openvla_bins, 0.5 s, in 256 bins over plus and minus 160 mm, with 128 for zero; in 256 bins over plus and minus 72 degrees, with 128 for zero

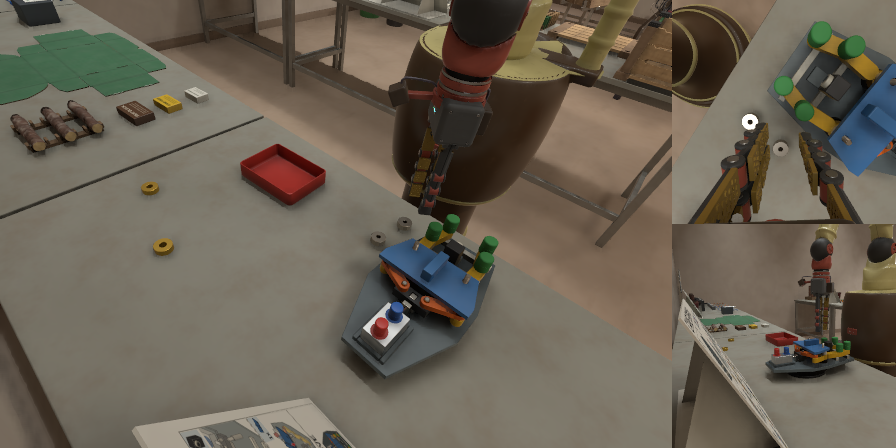R 150 -48 591, -8 71 70, -9 70 -71, 33. Base. Camera 504, 8 -71 -70

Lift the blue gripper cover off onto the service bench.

129 149 94 131 102 103 58 128 128 128
